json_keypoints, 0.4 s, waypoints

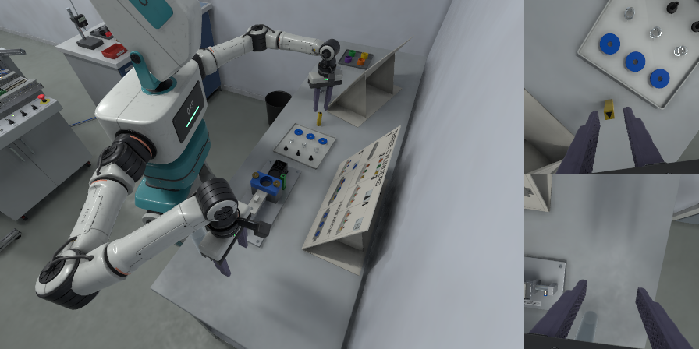R 380 -371 208, 0 0 -100, -26 -97 0, 72. L 538 405 106, -1 -1 -100, -92 -39 1, 36. Base. Camera 534 -619 872, -17 61 -77, 97 22 -4
{"right": {"points": [379.7, -371.4, 328.4, 391.9, -326.4, 208.6, 367.7, -415.6, 208.3]}, "left": {"points": [538.4, 406.4, 226.2, 512.2, 394.5, 106.4, 563.5, 416.3, 106.0]}, "base": [0.0, 0.0, 0.000]}

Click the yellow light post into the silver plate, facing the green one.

{"right": {"points": [379.6, -371.8, 328.2, 391.8, -326.7, 208.4, 367.5, -415.9, 208.0]}, "left": {"points": [539.3, 411.5, 220.9, 514.0, 400.0, 100.9, 565.0, 422.6, 100.9]}}
